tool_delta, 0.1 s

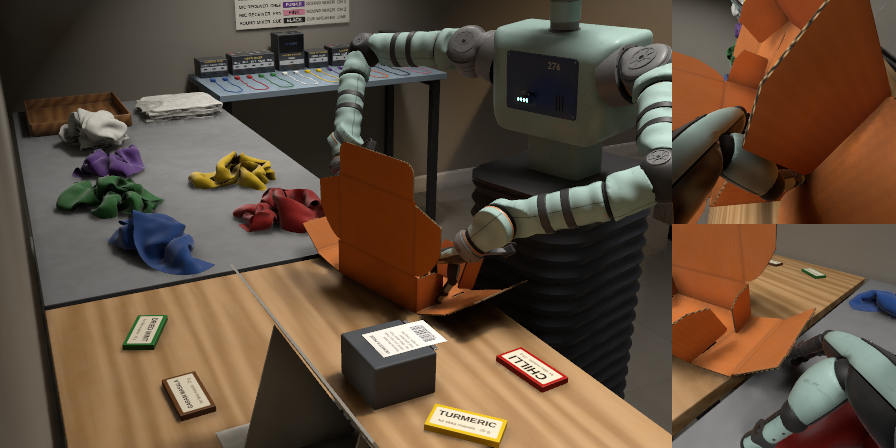R 31 630 1660, 46 78 -42, -74 7 -67, 81, tips 12 -10 103, 17 89 104, 3 90 105. L 176 669 1308, -27 94 -22, 75 6 -66, 0, tips 13 -24 104, 17 -34 102, 4 -35 103. Base. Camera 686, -1 37 93, 100 2 0

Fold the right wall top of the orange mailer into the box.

R519500496492495501500t500500500i500501499m500500500 L501502505500501499500t513474489i498509495m502514489 B500500500
